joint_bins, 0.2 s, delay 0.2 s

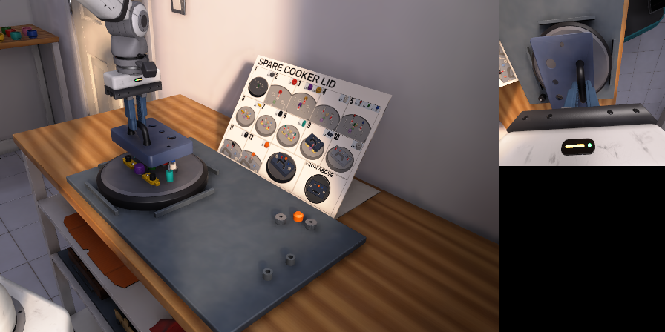R joints -10 21 104 0 55 120, 554 87 180, -1 1 -100, -93 36 1, 13. Torso joints 502. Base. Camera -113 -517 557, 79 38 -48, 45 -89 3

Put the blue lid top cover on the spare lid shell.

128 129 128 128 127 127 0 128 128 128 128
